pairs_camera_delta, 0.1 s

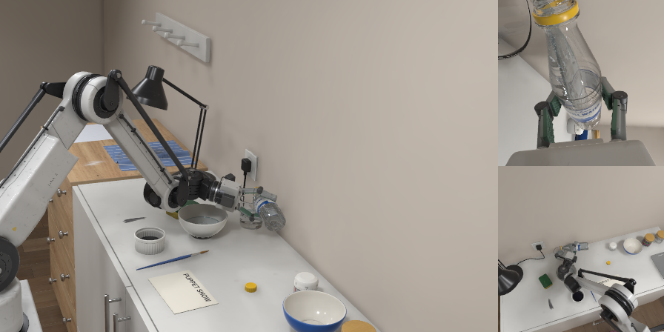R 63 124 1954, 96 29 -7, 24 -90 -36, 56. Camera 925, 6 -93 -36

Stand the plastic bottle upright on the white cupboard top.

position x=-1 y=+10 z=+5 rotation rx=+6.8 ry=-0.2 rz=+1.8 grip=-5
